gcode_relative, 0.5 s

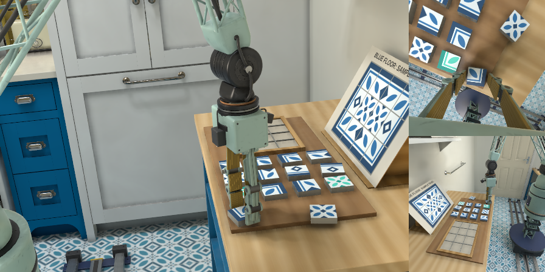R 578 199 45, 0 0 -100, 28 -96 0, 70. Camera 420 -867 667, 7 92 -38, 99 -11 -8

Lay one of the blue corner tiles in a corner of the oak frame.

G91 G1 X0.0 Y0.0 Z0.0 A0.0 B0.0 C0.0 S52.9
